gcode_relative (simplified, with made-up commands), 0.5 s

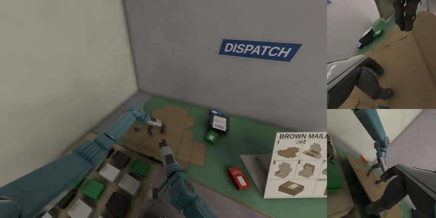R 418 49 64, 51 19 -84, 78 31 55, 83, tips 17 -4 124, 21 94 125, 4 94 125. L 576 115 17, 1 0 -100, -34 94 -1, 54, tips 16 -13 124, 21 -82 125, 4 -81 125. Base. Camera 146 11 602, 75 10 -65, 13 -99 0

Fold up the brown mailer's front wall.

T1 G91 G1 X41.5 Y-20.8 Z16.8 A17.8 B13.0 C-3.1 S66.4
T1 M100 (thumb) -1.5 2.3 0.0
T2 G91 G1 X0.0 Y0.0 Z0.0 A0.0 B0.0 C0.0 S54.1
